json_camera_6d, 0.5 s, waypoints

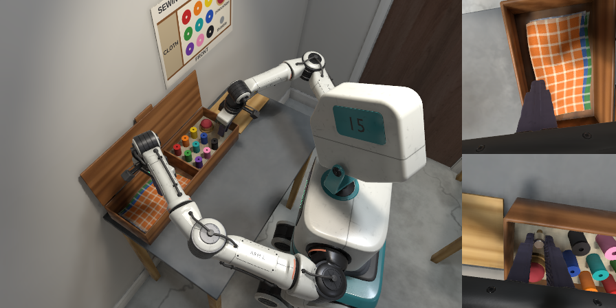R -32 -93 1333, -23 44 87, -55 68 -49, 18. L -231 123 1107, -1 58 81, -83 -46 31, 0. Base. Camera 1107, 1 -58 -81
{"right": {"position": [-0.032, -0.093, 1.333], "rotation": [0.802, 0.590, -0.091, -0.552, 0.675, -0.489], "gripper": 0.018}, "left": {"position": [-0.231, 0.123, 1.107], "rotation": [-0.553, 0.675, -0.488, -0.833, -0.456, 0.314], "gripper": 0.000}, "base": [0.000, 0.000, 0.000]}

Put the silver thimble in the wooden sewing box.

{"right": {"position": [-0.032, -0.091, 1.337], "rotation": [0.798, 0.596, -0.093, -0.559, 0.673, -0.484], "gripper": 0.016}, "left": {"position": [-0.230, 0.123, 1.107], "rotation": [-0.553, 0.675, -0.487, -0.833, -0.456, 0.314], "gripper": 0.000}, "base": [0.000, 0.000, 0.001]}
